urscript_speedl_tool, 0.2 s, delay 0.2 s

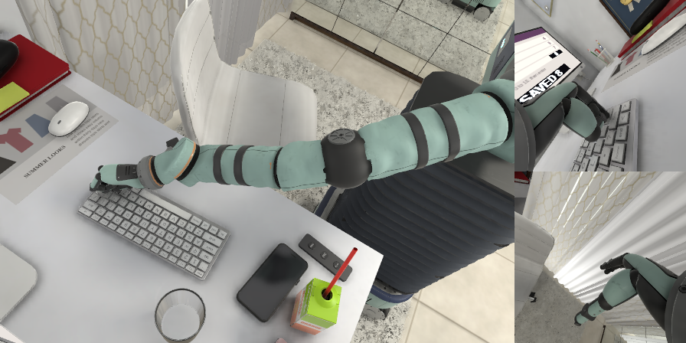R 350 320 1139, 0 100 0, -86 0 50, 81, tips 13 -10 103, 18 89 104, 3 90 105. L -193 695 369, -42 91 -6, 90 42 13, 0, tips 18 -37 68, 15 -38 104, 5 -37 62. Camera 714, 15 83 54, 99 -17 0

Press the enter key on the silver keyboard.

speedl(in_tool([0.000, 0.000, 0.000, 0.00, 0.00, 0.00]), a=5) # right
rq_move(0) # right
set_thumb([0.000, 0.000, 0.000]) # right
set_index([0.000, 0.000, 0.000]) # right
set_middle([0.000, 0.000, 0.000]) # right
speedl(in_tool([-0.001, -0.032, -0.127, 0.00, 0.00, 0.00]), a=5) # left
rq_move(253) # left
set_thumb([0.000, 0.000, 0.000]) # left
set_index([0.000, 0.000, 0.000]) # left
set_middle([0.000, 0.000, 0.000]) # left
